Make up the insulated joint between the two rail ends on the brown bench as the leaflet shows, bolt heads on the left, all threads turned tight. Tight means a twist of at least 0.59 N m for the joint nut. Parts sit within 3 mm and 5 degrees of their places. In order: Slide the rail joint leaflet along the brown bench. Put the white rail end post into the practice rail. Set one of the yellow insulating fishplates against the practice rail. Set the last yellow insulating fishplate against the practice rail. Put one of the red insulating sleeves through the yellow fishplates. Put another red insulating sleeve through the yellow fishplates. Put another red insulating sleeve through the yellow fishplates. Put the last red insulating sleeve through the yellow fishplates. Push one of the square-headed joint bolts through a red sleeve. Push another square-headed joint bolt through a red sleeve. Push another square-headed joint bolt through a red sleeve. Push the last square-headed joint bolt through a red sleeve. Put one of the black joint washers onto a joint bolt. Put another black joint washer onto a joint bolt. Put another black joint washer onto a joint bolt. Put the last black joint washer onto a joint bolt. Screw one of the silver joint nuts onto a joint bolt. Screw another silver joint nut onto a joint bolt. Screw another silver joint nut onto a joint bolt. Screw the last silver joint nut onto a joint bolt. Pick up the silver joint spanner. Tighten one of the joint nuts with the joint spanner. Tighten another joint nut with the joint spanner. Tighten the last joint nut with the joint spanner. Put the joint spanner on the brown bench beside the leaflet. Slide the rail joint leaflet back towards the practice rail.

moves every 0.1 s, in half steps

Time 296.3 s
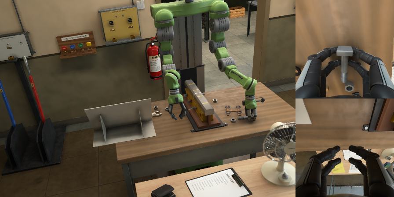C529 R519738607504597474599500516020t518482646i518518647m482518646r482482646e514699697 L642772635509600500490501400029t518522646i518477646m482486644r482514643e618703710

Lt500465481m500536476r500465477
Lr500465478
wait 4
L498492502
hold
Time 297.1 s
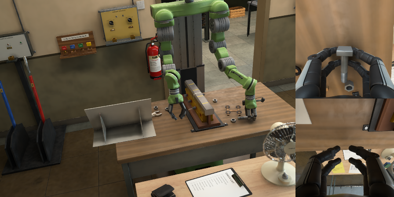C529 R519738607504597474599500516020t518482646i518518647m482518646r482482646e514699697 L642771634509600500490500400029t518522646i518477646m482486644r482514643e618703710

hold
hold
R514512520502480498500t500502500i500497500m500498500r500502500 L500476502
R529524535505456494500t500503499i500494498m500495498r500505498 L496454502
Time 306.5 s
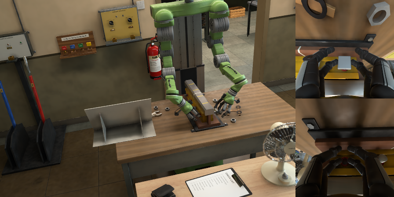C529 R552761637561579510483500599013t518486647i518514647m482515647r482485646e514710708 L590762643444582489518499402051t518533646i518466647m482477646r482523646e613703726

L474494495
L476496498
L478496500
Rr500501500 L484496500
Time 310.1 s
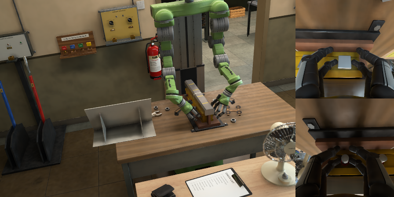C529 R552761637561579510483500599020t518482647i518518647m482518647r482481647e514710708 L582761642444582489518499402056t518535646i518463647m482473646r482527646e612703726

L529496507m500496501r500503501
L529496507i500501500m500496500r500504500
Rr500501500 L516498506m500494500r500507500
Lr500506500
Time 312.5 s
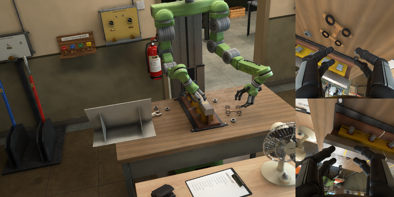C529 R559728637544590505453518586047t518469647i518532647m482531647r482468647e517699705 L632748649451587511535531412054t518535646i518464647m482465646r482535646e626688710

R586474527460476514500 L611458535503460472500
R586486525460476516500 L611458535501456474500
R586494523460476518500 L611460533499454474500
R586498523460478520500 L611460535498454476500
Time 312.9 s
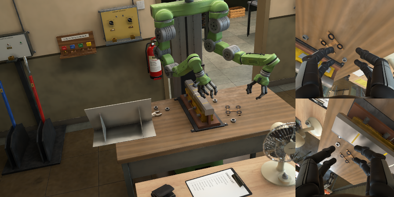C529 R575725641535593489438532572047t518469647i518532647m482531647r482468647e521704707 L652741655464593501561524425054t518535646i518464647m482465646r482535646e628685716

R584500523462478522500e516512506 L609458539498454476500e514502520
R582498524462480522500e516498506 L606456543500454478500e518504516
R580498526463480524500 L602454548498454480500
R580498526463482526500 L601452554496454481500
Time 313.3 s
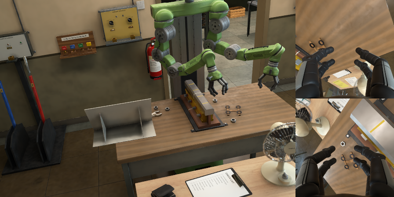C529 R594725645522591465421537549047t518469647i518532647m482531647r482468647e528705709 L677731664482598489587511452054t518535646i518464647m482465646r482535646e631685720

R578502524465484527500e530500501 L597452558490454483500e516508522
R578506522467486527500e523494508 L594452562484454482500e514516525
R576514522469486529500e526490505 L590452567478454482500e509516531
R574522522471488531500e532490503 L585452571476456483500e509510533
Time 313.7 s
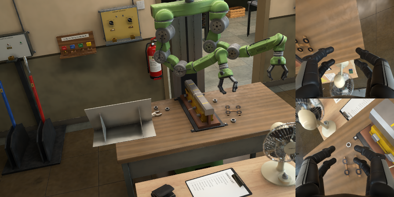C529 R610726649509584446410530531047t518469647i518532647m482531647r482468647e538702710 L698722676499597475598497483054t518535646i518464647m482465646r482535646e634687725

R566540521473490531500 L583452573477460488500
R558554520475494530500 L583450575482464494500
R547568517475494528500 L579446578498472502500
R537578514477496528500 L572442580515480510500
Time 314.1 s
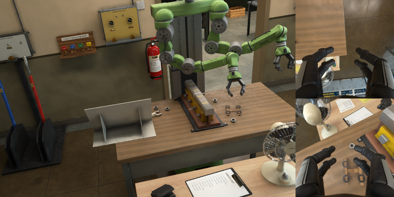C529 R622736653495573431403514522047t518469647i518532647m482531647r482468647e551701712 L715712691510593466599492509054t518535646i518464647m482465646r482535646e640684730

R529586511479496526500 L568440579529486515500
R527592509481498524500 L569440577535490516500
R518586506488498515500 L560446562531492511500
R506574503495500506500 L550458545523494506500
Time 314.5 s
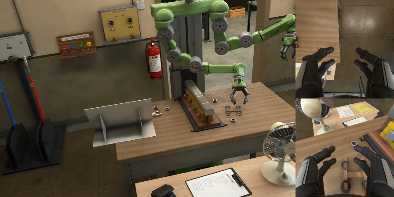C529 R629753654485561422402500519047t518469647i518532647m482531647r482468647e563699713 L730701706502599486599500516054t518535646i518464647m482465646r482535646e657666729

R496548502500500500500 L528474525
L507486511
L496494504502500498500
hold
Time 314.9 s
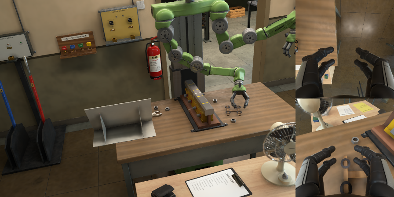C529 R629759654485561422402500519047t518469647i518532647m482531647r482468647e564699713 L734698710501600491598500518054t518535646i518464647m482465646r482535646e661662729

hold
hold
hold
hold
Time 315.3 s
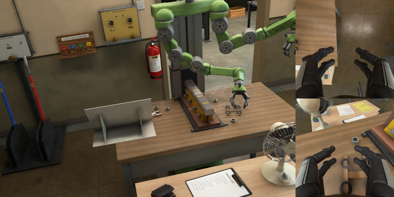C529 R629759654485561422402500519047t518469647i518532647m482531647r482468647e564699713 L734698709501600492598500518054t518535646i518464647m482465646r482535646e661662728

L496498502
hold
hold
R494498501 L494498501
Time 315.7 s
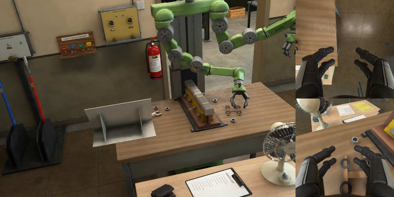C529 R629759654485561422402500519047t518469647i518532647m482531647r482468647e564699713 L734698709501600492598500518054t518535646i518464647m482465646r482535646e661662728

L494498501
hold
hold
hold
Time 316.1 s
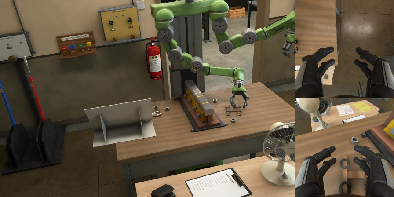C529 R628759654485561423402500519047t518469647i518532647m482531647r482468647e564700713 L733698709501600492598500518054t518535646i518464647m482465646r482535646e661662728

R498514502
R496530502
R496536502
R498532502
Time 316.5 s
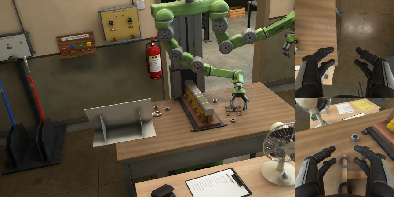C529 R628765654485561422402500519047t518469647i518532647m482531647r482468647e565699713 L733698709501600492598500518054t518535646i518464647m482465646r482535646e661662728

R498526502
R498522502
R496512502
R496504502
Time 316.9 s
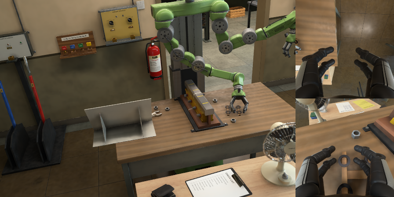C529 R628769654485561422402500519047t518469647i518532647m482531647r482468647e567699713 L733698709501600492598500518054t518535646i518464647m482465646r482535646e661662728

hold
hold
Rm500495501r500504501
hold
Rm500495501r500505501
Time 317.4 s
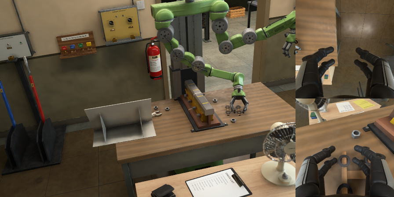C529 R628769654485561422402500519047t518469647i518532647m482528648r482471647e567699713 L733698709501600492598500518054t518535646i518464647m482465646r482535646e661662728

Rm500494500r500506500
Rm500493500r500506500
Rm500493499r500506499
Rm500492499r500507499
Rm500492498
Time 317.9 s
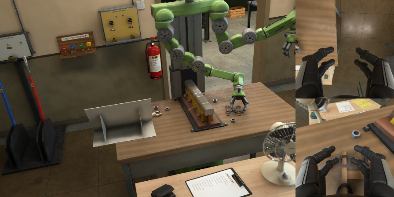C529 R628769654485561422402500519047t518469647i518532647m482523648r482476648e567699713 L733698709501600492598500518054t518535646i518464647m482465646r482535646e661662728

Rm500492498
Rm500492498
hold
Rm500492498
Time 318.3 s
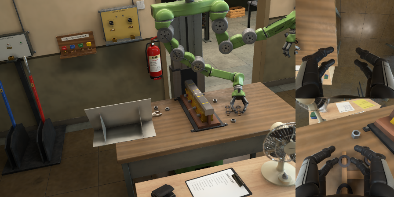C529 R628769654485561422402500519047t518469647i518532647m482522648r482475648e567699713 L733698709501600492598500518054t518535646i518464647m482465646r482535646e661662728

R498492502 L492500499498500500500t500498500i500503499m500502500r500497500
R496466502502500500500 L475512485494502497500t500492500i500509499m500508500r500492500
R494434499 L455528469491506493500t500489500i500512500m500511500r500488500
R486412497509502491500 L437546449483510486500t500489500i500511500m500511500r500488500
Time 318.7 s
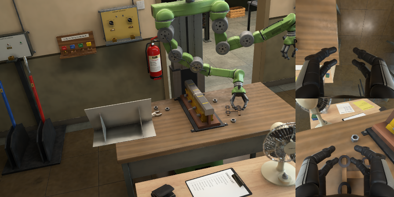C529 R628760654485563423402500519047t518469647i518532647m482522648r482475648e564700713 L728702705505599487599497515036t518526646i518474646m482473646r482526647e656667728

R477406492518502484500 L430556437478512482500t500489500i500511500m500511500r500488500
R473408487524504480500 L429560429476514479500t500490500i500511500m500511500r500490500
R475412487528508481500 L431560427482516484500t500492497i500513496m500512496r500487495
R473414485528512481500 L427558428493524493500t500500501i500501500m500501500r500499500
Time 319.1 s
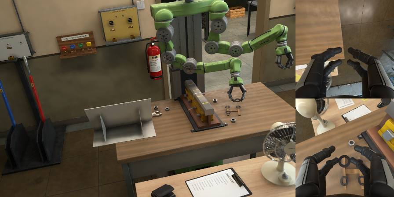C529 R623742652493577436403510523047t518469647i518532647m482522648r482475648e553700711 L714714689515595473599486506011t518514645i518487645m482487644r482512644e639684729

R465416484528516481500 L423552430506530503500t500500501i500502500m500501500r500498500
R452426481530520479500 L416544431515534510500t500488495i500517493m500517493r500483493
R438440480533522475500 L410542433523536514500t500499500i500500501m500499501r500500501
R426462476535520475500 L406540436525538515500t500496499i500504499m500504499r500496499
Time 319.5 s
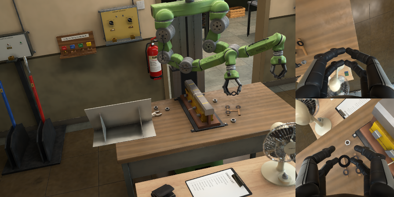C529 R613729649500589454409519538047t518469647i518532647m482522648r482475648e546696707 L697724675503598482598494480002t518510644i518492644m482491644r482508644e633688725

R422478476535520475500 L404538438525540513500t500505503i500492504m500494504r500508504
R420492476537520476500 L404538440521542512500m500496502
R422500476539522476500 L403540444517542512500i500495502
R420504476538524478500 L401542450511542515500
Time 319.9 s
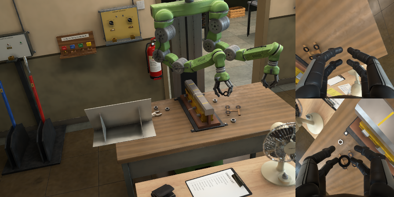C529 R599728645510596475418523553047t518469647i518532647m482522648r482475648e535695704 L679731665493600497590505456010t518513646i518487646m482487646r482513647e630687719

R414504475538528480500 L396540455506542519500r500501500
R406504476536532482500 L393536461502542524500
R402502478534536483500 L393534467497542528500
R400500480534536483500 L392534471495540532500e489516487
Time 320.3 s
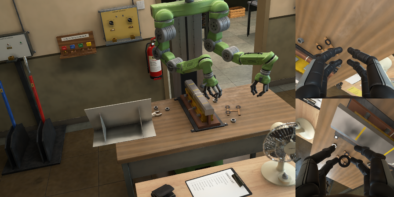C529 R579728640522597498438516577047t518469647i518532647m482522648r482475648e526692703 L655740655476597504568520429011t518514647i518486646m482486646r482514647e626687716

R399498482532534483500e478488496 L390536473493540533500e491518487
R405502482532528481500e469490491 L390536473491540533500
R415508481530524479500 L390536473487538533500
R423516482530518477500 L390534475483534528500
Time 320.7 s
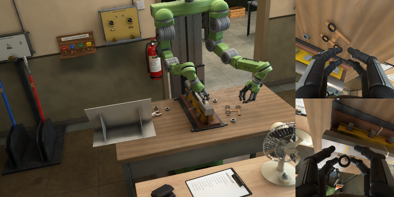C529 R561729636538592514456505589047t518469647i518532647m482522648r482475648e519690701 L632748650456590508540527412011t518514647i518486647m482486646r482514647e624691714

R427526485530514477500 L390534479481530524500
R433536485530510479500 L387532485476524520500
R437550490526510479500 L384528490470518517500
R440566496516516482500 L384528492466512515500
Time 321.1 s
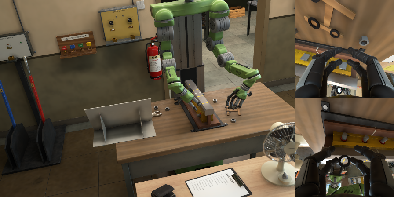C529 R548738634553580528463493592047t518469647i518532647m482522648r482475648e514688694 L608754646446584502521515404011t518514647i518486647m482486646r482514647e618698717

R443580504503524486500 L386526491467510511500
R451594511492530495500 L397526488473506509500
R464600515486530501500 L409522487481502506500
R499580514488522503500 L435516487489500505500
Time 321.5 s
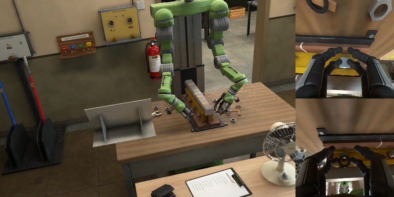C529 R540757635561578514481498598047t518469647i518532647m482522648r482475648e511699701 L588760643443581491516501401011t518514647i518486647m482486646r482514647e613704725

R531552511492510503500 L461508492
R531524507 L484502494
R516508504
L492498499
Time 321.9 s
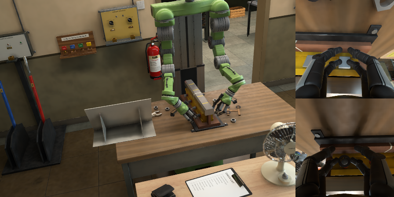C529 R545761636560579511483500599047t518469647i518532647m482522648r482475648e512703706 L585761642442581491516500401011t518514647i518486647m482485646r482513646e612705725

hold
R496498502 L492498499r500502501
hold
Lm500501501
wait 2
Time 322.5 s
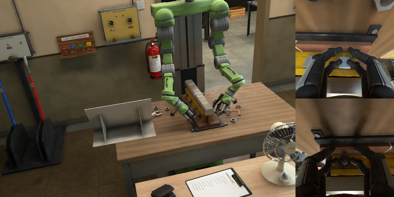C529 R545761636560579510483500599047t518469647i518532647m482522648r482475648e512703706 L585760643442581490517500401011t518514647i518486647m482486646r482513646e612705725

R506500503 Lm500500501r500502501
R514502503
R519502506
R519500506
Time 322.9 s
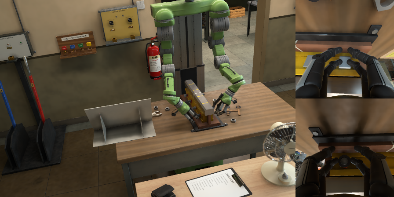C529 R547762637560579510483500599047t518469647i518532647m482522648r482475648e513703706 L585760643442581491516500401011t518514647i518486647m482486647r482514646e612705725

R518500504
R516500504
R508500503
hold
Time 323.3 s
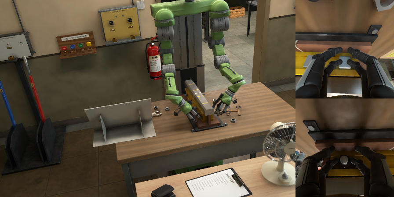C529 R551762637560579510483500599047t518469647i518532647m482522648r482475648e513704707 L585760643442581491516500401011t518514647i518486647m482486647r482514646e612705725

Lm500499501r500502502
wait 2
Rm500498499r500503499 Lr500503501
Rm500499500r500501500 Lm500499500
Rt500499500i500501500m500501500r500499500 Lr500504501
Rt500498500i500502500m500501500r500498500
Rt500497500i500503500m500502500r500498500
Rt500496500i500504500m500503500r500497500
